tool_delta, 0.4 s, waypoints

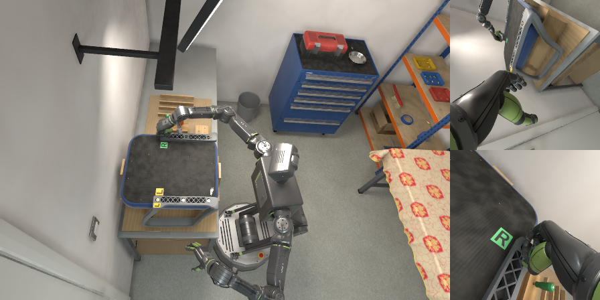R -172 1439 967, -1 100 1, -99 0 -14, 0, tips 17 39 105, 20 50 107, 7 44 66, -10 41 59, -21 41 54. L 39 1382 265, -58 81 -9, 13 -1 -99, 73, tips 15 -3 125, 21 -91 126, 4 -91 125, -13 -91 122, -27 -92 108. Base. Camera 2486, 11 84 53, 99 -13 0

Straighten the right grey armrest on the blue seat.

R500498497501500500500t500501500i500498500m500500500r500500500l500500500 L500500500500500500499t500501500i500500500m500500500r500501500l500500500 B500500500
